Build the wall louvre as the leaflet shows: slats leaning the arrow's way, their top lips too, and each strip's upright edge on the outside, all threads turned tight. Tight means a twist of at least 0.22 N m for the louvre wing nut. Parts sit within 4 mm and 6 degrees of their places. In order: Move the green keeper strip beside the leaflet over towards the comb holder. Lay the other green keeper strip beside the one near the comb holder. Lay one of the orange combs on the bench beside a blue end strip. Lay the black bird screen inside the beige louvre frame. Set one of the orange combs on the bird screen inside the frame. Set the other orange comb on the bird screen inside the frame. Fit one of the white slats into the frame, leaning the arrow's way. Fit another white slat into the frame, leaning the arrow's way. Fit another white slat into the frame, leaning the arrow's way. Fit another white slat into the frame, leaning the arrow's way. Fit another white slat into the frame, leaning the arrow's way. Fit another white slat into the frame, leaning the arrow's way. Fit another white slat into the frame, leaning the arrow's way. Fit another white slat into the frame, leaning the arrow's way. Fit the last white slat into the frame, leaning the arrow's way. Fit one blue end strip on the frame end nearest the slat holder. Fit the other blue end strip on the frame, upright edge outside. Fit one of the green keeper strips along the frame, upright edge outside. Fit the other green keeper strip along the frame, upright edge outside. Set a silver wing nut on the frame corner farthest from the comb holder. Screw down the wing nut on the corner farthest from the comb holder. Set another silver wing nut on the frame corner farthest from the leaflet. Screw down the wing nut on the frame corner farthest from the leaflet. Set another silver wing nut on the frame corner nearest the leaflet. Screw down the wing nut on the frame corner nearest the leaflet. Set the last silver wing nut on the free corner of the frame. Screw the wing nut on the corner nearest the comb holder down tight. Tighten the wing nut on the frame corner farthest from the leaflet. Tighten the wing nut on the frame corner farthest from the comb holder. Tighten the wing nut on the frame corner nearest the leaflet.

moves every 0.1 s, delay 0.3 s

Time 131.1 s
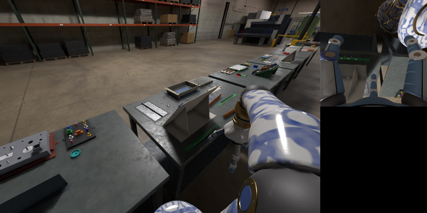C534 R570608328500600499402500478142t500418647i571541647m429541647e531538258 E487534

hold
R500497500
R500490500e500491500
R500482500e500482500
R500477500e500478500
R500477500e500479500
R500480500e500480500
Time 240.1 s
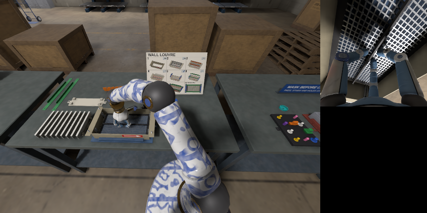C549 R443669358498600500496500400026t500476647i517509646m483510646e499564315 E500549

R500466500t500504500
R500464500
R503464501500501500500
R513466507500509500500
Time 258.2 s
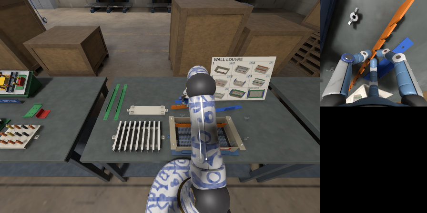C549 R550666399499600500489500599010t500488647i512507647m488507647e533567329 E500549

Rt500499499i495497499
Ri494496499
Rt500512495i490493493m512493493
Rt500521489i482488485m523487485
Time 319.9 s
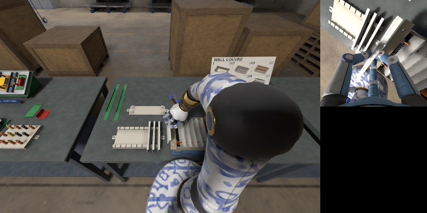C549 R520639339458591501591542499001t500487646i504503647m493503646e526535278 E500549

R571505501500500510500e527529563
R570505501500500510500e542533557
R569505501500500510500e552534547
R564504500500500509500e555534535
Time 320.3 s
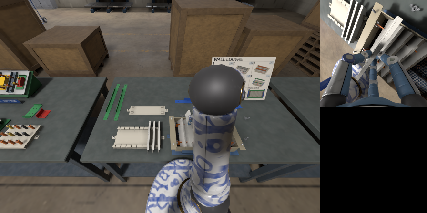C549 R554640340443582500582557500001t500488646i504503647m493503646e531545305 E500549

R555506500500500508500e551532524
R534513500500501506500e536527516
R514519500500501504500
R499519500
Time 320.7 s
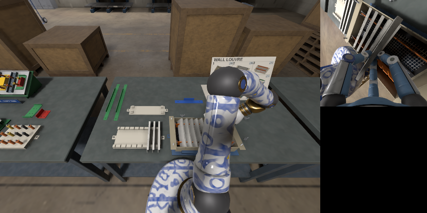C549 R578642340433574500574567500001t500488646i504503647m493503646e553560321 E500549

R494515500
R495507499
R498502500
hold
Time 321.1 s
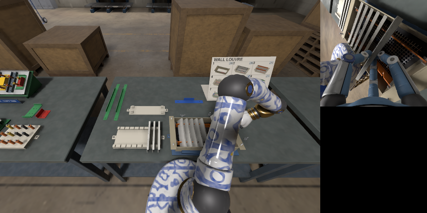C549 R583649340428570500570572499001t500488646i504503647m493503646e558566325 E500549

hold
R496504501499500503500
R493509501498500506500e508507503
R492512501498500504500e509503500
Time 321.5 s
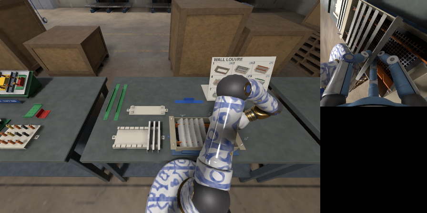C549 R582650340429570500570571499001t500488646i504503647m493503646e558566325 E500549

R491512500e504501499
R491511500
R493510500500500500500
R494508500
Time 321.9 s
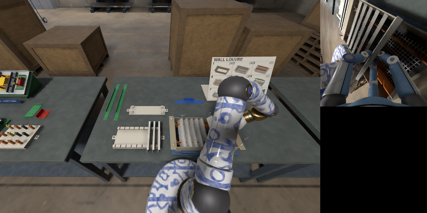C549 R579655341425566498566575498001t500488646i504503647m493503646e561567326 E500549

R494508500
R494508500
R495507500
R497504500
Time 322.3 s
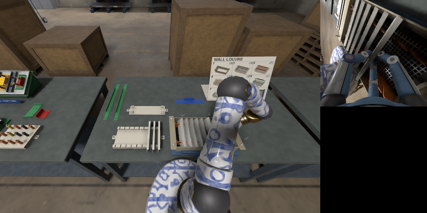C549 R576658341425566498566575498001t500488646i504503647m493503646e560568326 E500549

hold
hold
Rt500512494
Rt500507496i491494492m509495493
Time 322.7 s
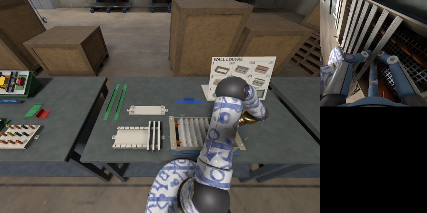C549 R574661341425566498566575498001t500488646i504503647m493503646e559569327 E500549

Rt500496499i505502498m496503498
Rt500490500i515508500m487508500
Rt500489501i516508501m486508501
hold
Rm495503501
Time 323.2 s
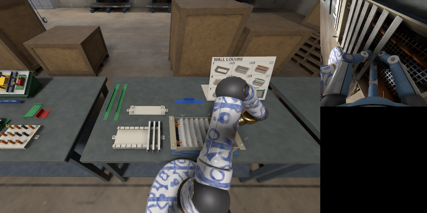C549 R574661341425566498566575498010t500483646i509505645m490506645e559569327 E500549

hold
R501499500
R507496500
R514491500
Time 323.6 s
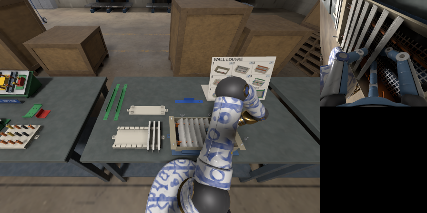C549 R574661341425566498566575498031t500476647i520511647m480512646e559569327 E500549

R516488500
R514484500
R508473500
R500462500
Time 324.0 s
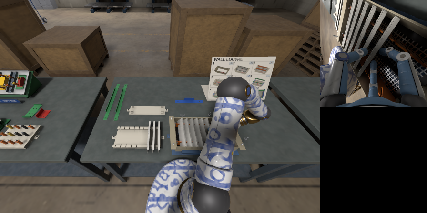C549 R578658341425566498566575498032t500476647i521512647m479512647e562569326 E500549

R484456499500500496500e473468482
R468459499500499490500
R450478499500499485500
R439500499500500482500
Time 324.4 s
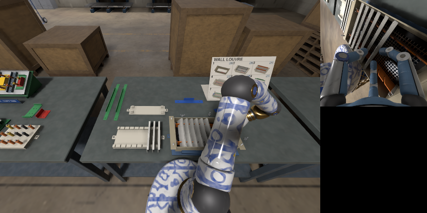C549 R580645341426567499567574497032t500476647i521512647m479512647e557560320 E500549

R433511499500500481500
R432512498500500480500e460472441
R432512498500500480500e473478441
R431513498501500480500e485484448
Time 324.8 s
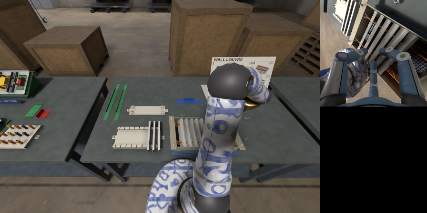C549 R558640341444583498583556498032t500476647i521512647m479512647e534542301 E500549

R431513499501499480500
R431513499500499480500
R430513498500500480500
R430514498501500480500
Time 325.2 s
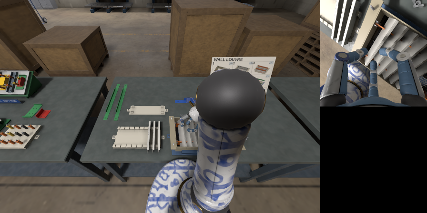C549 R529646340472596499596528498032t500476647i521512647m479512647e524535280 E500549

R435513498501500482500e434524489
R443513498501500484500
R458515498500500488500
R474516498500500493500
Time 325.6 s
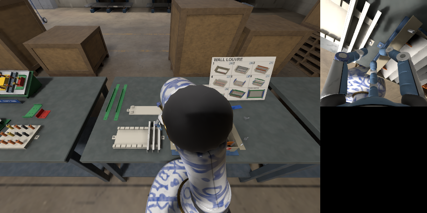C549 R501652339503600499600497499032t500476647i521512647m479512647e501542275 E500549

R486517499500500497500
R493516500500500499500
R497515500
R499513500500500500500
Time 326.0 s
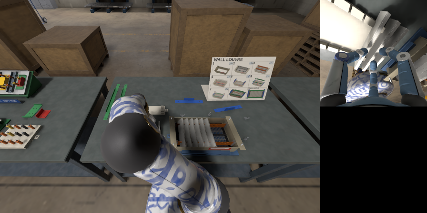C549 R485658339519598499598481499032t500476647i521512647m479512647e485551273 E500549

R500507500
R501502500
hold
hold
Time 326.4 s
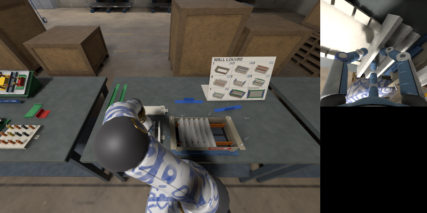C549 R484665339521598499598479499032t500476647i521512647m479512647e482554275 E500549

R500500500500500501500t500503500i497499500m502499500
R500500500500500502500t500505500i495498500m504498500
R500500500500500503500t500505500
R499501500500500503500t500505500i495497500m504497500
